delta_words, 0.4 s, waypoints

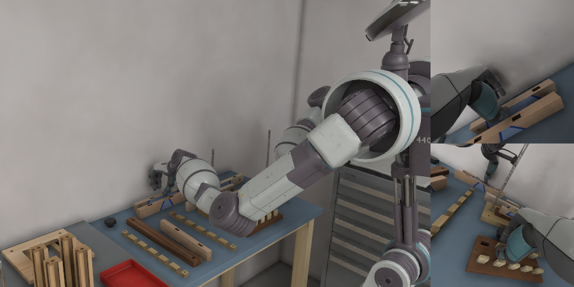R 152 852 1568, -8 99 6, -53 -10 84, 7, tips 22 39 153, 23 78 155, 9 54 93. L -208 828 1746, -18 97 18, 68 26 -69, 30, tips 21 -33 153, 30 -84 154, 6 -83 154. Base. Camera 894, 1 33 94, 100 -3 0

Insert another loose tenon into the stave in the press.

R right 0 close 7t500504500i501493500m500500500 L right 0 open 1t499501500i500500500m500500500
